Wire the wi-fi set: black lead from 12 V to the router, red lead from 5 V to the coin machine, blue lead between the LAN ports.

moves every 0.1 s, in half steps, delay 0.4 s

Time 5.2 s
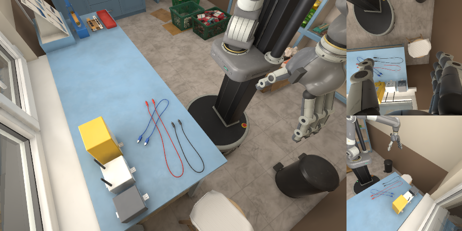C557 R579597322500600500539500408152t500408676i530590678m500590678r470590678e573520420

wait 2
R498500501 B500500501
R496500501 B500500503
R496500501 B500500505
R496498501500502500500 B500500507
R493498503 B500500508
R489500502500502500500 B500500509
R487500503500504500500 B501500510
R485500503500504500500 B501500512
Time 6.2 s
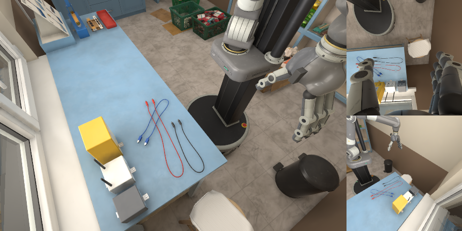C557 R579597322500600500540500408152t500408676i530590678m500590678r470590678e573520420

R483500502500504500500 B500500513
R481500504500504500500 B500500514
R478500505500504500500 B501500516
R472500504500506500500 B501500517
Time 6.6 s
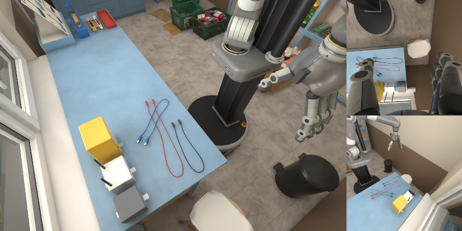C557 R581596322500600500540500408152t500408676i530590678m500590678r470590678e574519420

R470500503500506500500 B500500517
R472500506500506500500 B500500518
R470500505500506500500 B501500520
R466500505500508500500 B501500521
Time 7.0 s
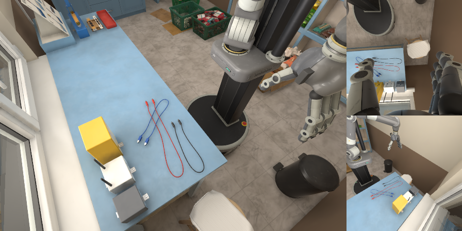C557 R582597322500600500542500409152t500408676i530590678m500590678r470590678e575519420

R464500504500508500500 B500500521
R466498506500508500500 B500500522
R463498508500508500500 B501500523
R460500505500508500500 B501500523
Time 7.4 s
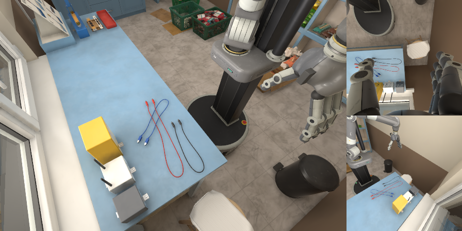C557 R583597321500600500542500409152t500408676i530590678m500590678r470590678e576519420

R458500505500510500500 B501500523
R457500507500510502500 B501500524
R457500507501508502500 B501500524
R457500507502508500500 B500500524
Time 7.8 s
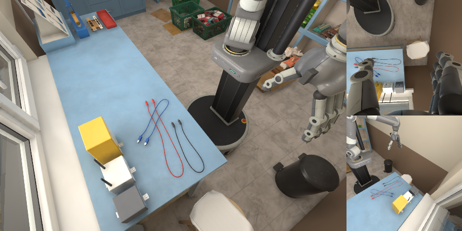C557 R584596322501600500543500410152t500408676i530590678m500590678r470590678e577518420

R457500507500510500500 B500500524
R457500507500510500500 B501500525
R455498506500510500500 B501500524
R456500504500510500500 B501500524
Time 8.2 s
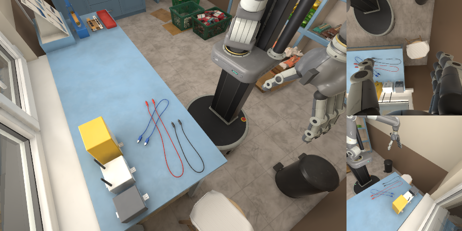C557 R584596321500600500543500410152t500408676i530590678m500590678r470590678e579518420

R457500507500510500500 B501500524
R457500507500508500500 B500500524
R457500507500508500500 B500500523
R457500507500510502500 B501500522
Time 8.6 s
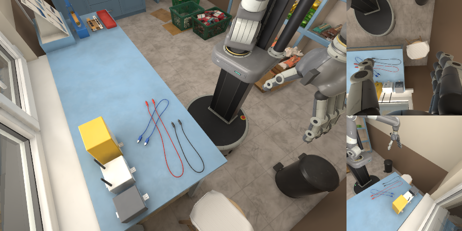C557 R584597321500600500543500410152t500408676i530590678m500590678r470590678e580518420

R458500505500510502500 B501500521
R458500505500508500500 B501500521
R461498508500508500500 B501500520
R464498506500508500500 B500500519
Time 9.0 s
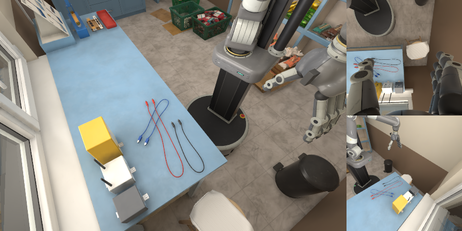C557 R585596322500600500543500410152t500408676i530590678m500590678r470590678e581517420

R464500504500508500500 B500500518
R466500505500508500500 B501500517
R468500505500508500500 B501500516
R468500505502506500500 B500500515
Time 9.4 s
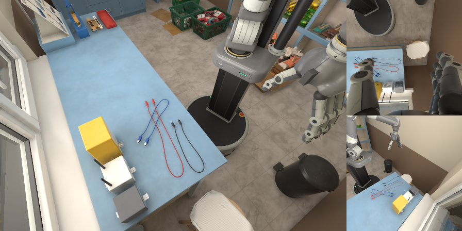C557 R584596322500600500543500410152t500408676i530590678m500590678r470590678e582517420

R470500505502506500500 B500500514
R472500504500506500500 B500500513
R475500502500506500500 B500500511
R477500503500506500500 B501500509
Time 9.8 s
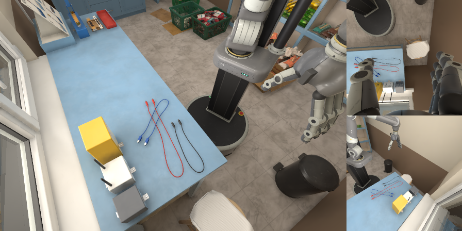C557 R583597321500600500542500409152t500408676i530590678m500590678r470590678e583517420

R479500503 B501500508
R481500502500504500500 B500500507
R485500503 B500500506
R489500504500502502500 B500500504
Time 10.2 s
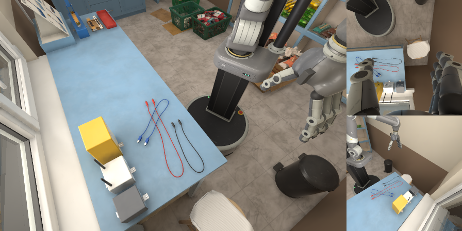C557 R582596322500600500541500409152t500408676i530590678m500590678r470590678e583517420

R489500502
R492500500500502500500 B500500501
R494500501
R494500501
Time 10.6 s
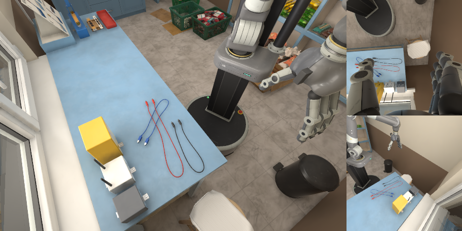C557 R581596322500600500541500409152t500408676i530590678m500590678r470590678e583517420

hold
hold
hold
hold
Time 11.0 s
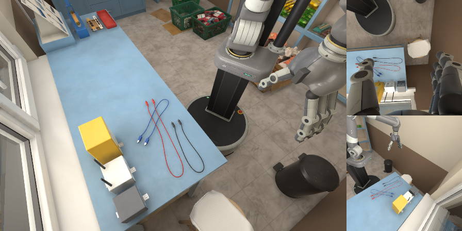C557 R580597322500600500540500408152t500408676i530590678m500590678r470590678e583517420

Ri500506497r500506497
Ri500517492r500517492
Ri500522488r500522488
Ri500522487r500522487
Ri500518488r500518488
Ri500514489r500514489
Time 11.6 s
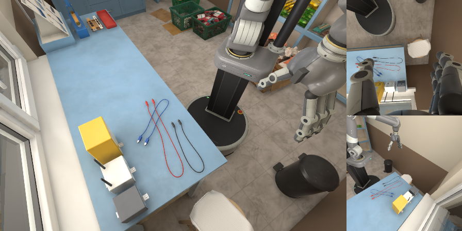C557 R580596322500600500540500408152t500408676i530593677m500590678r470593677e583517420

hold
hold
R493508504500514498500t500504500m500496500
R484520509501528496500t500512500m500488500
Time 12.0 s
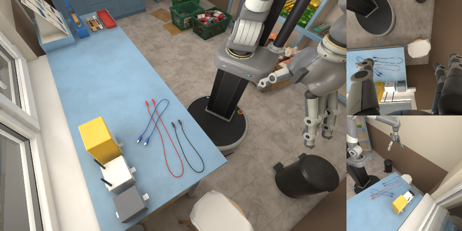C557 R580596322500600500540500408152t500407676i530619662m500590678r470619662e583517420

R473530512500544492500
R466538515498556489500t500510499m500490499
R463540516498562489500t500508499m500490499
R463540516498562491500t500507500m500489500
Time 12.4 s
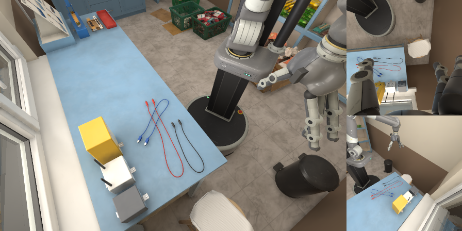C557 R579598323501600500533500406152t500410676i530625657m500588679r470625657e583517420

R465540517496560491500t500507500m500488500
R465542519494560492500t500507500m500487500
R465542519494562492500t500507500m500488500
R465540519492562492500t500508500m500488500
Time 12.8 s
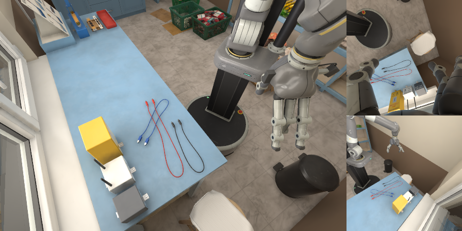C557 R571606326508600498491499400127t500422676i530625657m500572678r470625657e582516423

R463540518491560494500t500508500m500488500
R463542518491560496500t500509500m500488497
R465542517491562496500t500509499m500488491
R465542517490562498500t500510499m500487485
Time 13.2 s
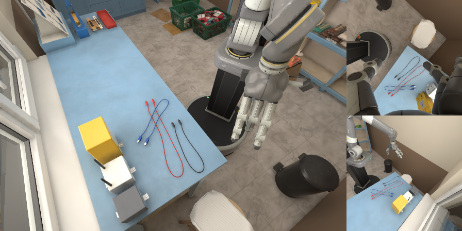C557 R564616329511599489446497416105t500430676i530625657m500558678r470625657e582515427

R465540519490560500500t500510500m500488486
R467540519490560500500t500510500m500489490
R467542519489562502500t500511495m500490496
R465542517489562502500t500512490m500491499
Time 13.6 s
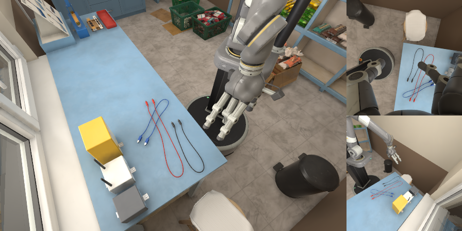C557 R556625333507597478413495450079t500439676i530625657m500542672r470625657e583515431

R470536516491556504500t500512486m500495500
R472534514491550504500t500513486m500495500
R475532513493544504500t500511491
R477530511495542505500t500508495m500497500
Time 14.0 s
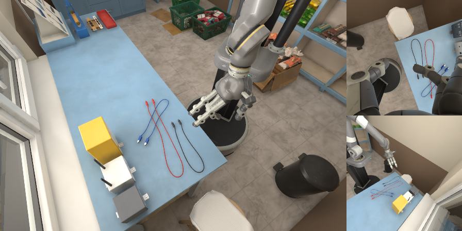C557 R548634336495595470400494496053t500452674i530625657m500528660r470625657e583515433

R479526510495540505500t500506499
R479526512494540507500t500505500
R477526511496540507500
R477528511497540505500t500504499i500498502m500496498r500498502e502506466
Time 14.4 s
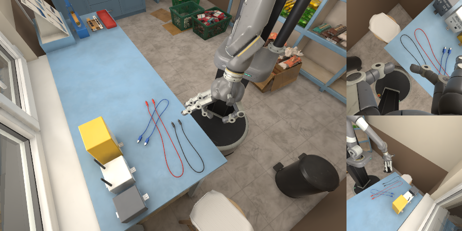C557 R541642339482593469406493533032t500467658i530625657m500523660r470625657e583515431

R477528511497542505500t500504500i500500501m500500499r500500501e509506459
R474534515496550509500t500502499i500498502m500496498r500498502
R470536514496554509500t500501501i500500499m500502501r500500499
R475528509496542507500t500501500m500499500
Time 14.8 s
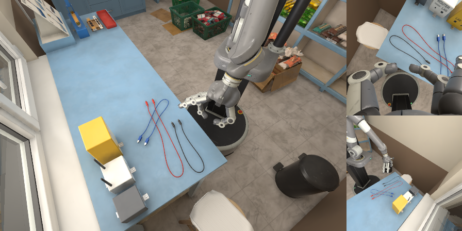C557 R536648342469591473420491560026t500472658i530625657m500522660r470625657e582516426

R484516509499528506500i500504497m500502501r500504497
R490512508499520504500t500501500i500503497r500503497e513510472
R491514504499518504500t500501500i500505496r500505496e524512469
R491514504501518504500i500502498r500502498e535514463
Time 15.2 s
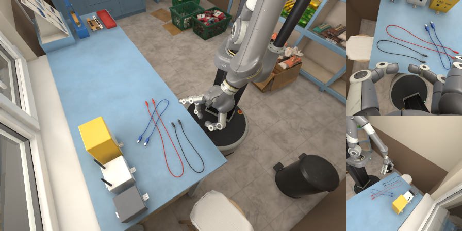C557 R530655345458589484446490584022t500475658i530621660m500520659r470621660e584518415

R490512506501518504500e542514462
R488512506499520504500e542518460
R482522508499532506500e555532439
R473532512500546508500e565552412
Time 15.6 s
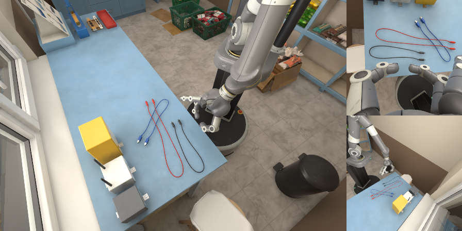C557 R528658346453588490461489591022t500476658i530624657m500521660r470624657e588521408

R468538513502556509500e560568401
R466542515504560511500e546580400
R463544516504562511500e528586404
R465542517504562509500e511590408
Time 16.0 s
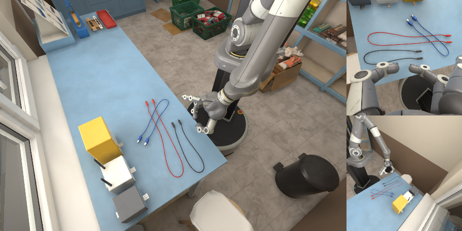C557 R524662348449586501482489598022t500476658i530625657m500521660r470625657e600528394

R465542517506560508500e495592413
R463544516507560506500e480598417
R463544516507560506500e466600426
R463542516509560506500e452602433
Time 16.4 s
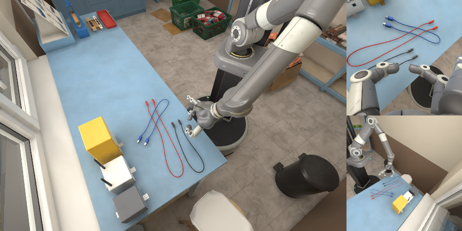C557 R516671352449582527529487595022t500476658i530625657m500521660r470625657e607546373

R468536515507554504500e453598446
R472532514506544501500e464590459
R481522510504530501500e476570472
R488514506504520501500e481546483
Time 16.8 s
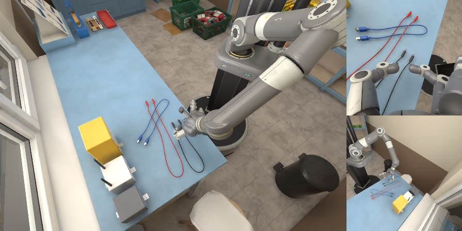C557 R509680356463577552569485570022t500476658i530625657m500521660r470625657e600569356

R493508504502510500500e487522493
Re499510498
hold
R500498500500500500500
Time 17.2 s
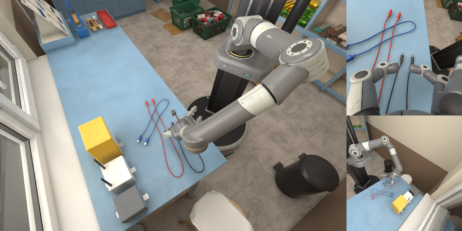C557 R504686359480574565587484546022t500476658i530625657m500521660r470625657e594585349

hold
hold
R499506506
R495514513e503514497
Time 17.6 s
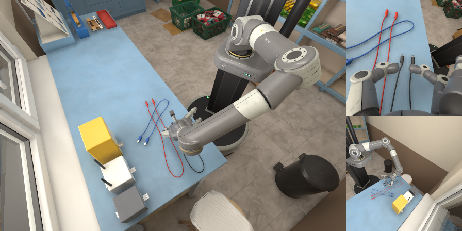C557 R504687359482573566589484543022t500476658i530625657m500521660r470625657e593586349

R491522521500502500500e508528494
R490528526e510538492
R490528524e510534494
R492522519e507528496
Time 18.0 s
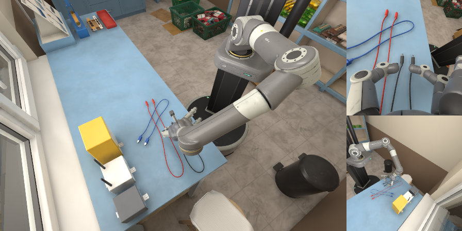C557 R503688360482573566589483543022t500476658i530625657m500521660r470625657e593587349

R495514513e505520497
R496510509e509520498
Re511516498
hold
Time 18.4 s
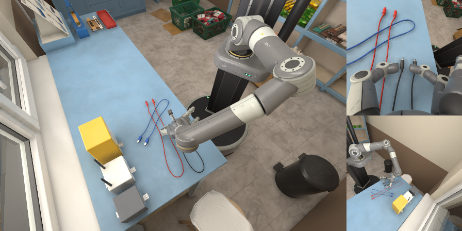C557 R501694365482573566589484542022t500476658i530625657m500521660r470625657e595595347

hold
hold
hold
R500504500e502506500
